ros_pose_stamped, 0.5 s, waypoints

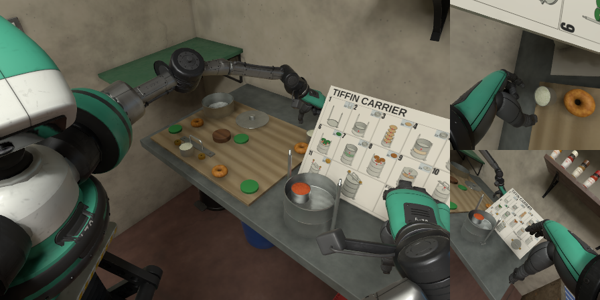R 651 38 278, 8 38 -92, 20 90 39, 96, tips 15 -12 123, 21 106 124, 4 106 125, -13 107 122, -28 104 102. L 583 663 91, -6 26 -96, -99 -11 4, 46, tips 14 -6 124, 15 -89 125, 6 -44 74, -10 -40 66, -22 -39 59. Base. Camera 483 -313 706, -19 78 -60, 98 16 -10
right_pose: {position: {x: 0.6510, y: 0.0379, z: 0.2777}, orientation: {x: 0.105, y: 0.975, z: 0.196, w: 0.021}}
right_gripper: {position: 0.0960}
right_thumb: {thumb_x: 0.0150, thumb_y: -0.0121, thumb_z: 0.1230}
right_index: {index_x: 0.0211, index_y: 0.1057, index_z: 0.1242}
right_middle: {middle_x: 0.0040, middle_y: 0.1063, middle_z: 0.1253}
right_ring: {ring_x: -0.0125, ring_y: 0.1067, ring_z: 0.1216}
right_little: {little_x: -0.0281, little_y: 0.1044, little_z: 0.1022}
left_pose: {position: {x: 0.5829, y: 0.6630, z: 0.0908}, orientation: {x: -0.737, y: 0.662, z: 0.113, w: 0.077}}
left_gripper: {position: 0.0457}
left_thumb: {thumb_x: 0.0145, thumb_y: -0.0056, thumb_z: 0.1242}
left_index: {index_x: 0.0147, index_y: -0.0886, index_z: 0.1252}
left_middle: {middle_x: 0.0061, middle_y: -0.0440, middle_z: 0.0739}
left_ring: {ring_x: -0.0099, ring_y: -0.0398, ring_z: 0.0661}
left_little: {little_x: -0.0215, little_y: -0.0391, little_z: 0.0594}
base: {forward: 0.0000, left: 0.0000, turn_left: 0.000}

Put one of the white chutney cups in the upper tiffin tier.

right_pose: {position: {x: 0.6510, y: 0.0377, z: 0.2777}, orientation: {x: 0.105, y: 0.975, z: 0.196, w: 0.021}}
right_thumb: {thumb_x: 0.0149, thumb_y: -0.0120, thumb_z: 0.1231}
right_index: {index_x: 0.0211, index_y: 0.1056, index_z: 0.1243}
right_ring: {ring_x: -0.0126, ring_y: 0.1067, ring_z: 0.1216}
left_pose: {position: {x: 0.5860, y: 0.6506, z: 0.0475}, orientation: {x: -0.737, y: 0.662, z: 0.113, w: 0.076}}
left_thumb: {thumb_x: 0.0146, thumb_y: -0.0053, thumb_z: 0.1242}
left_index: {index_x: 0.0147, index_y: -0.0887, index_z: 0.1252}
left_middle: {middle_x: 0.0061, middle_y: -0.0437, middle_z: 0.0734}
left_ring: {ring_x: -0.0099, ring_y: -0.0399, ring_z: 0.0658}
left_little: {little_x: -0.0211, little_y: -0.0391, little_z: 0.0592}
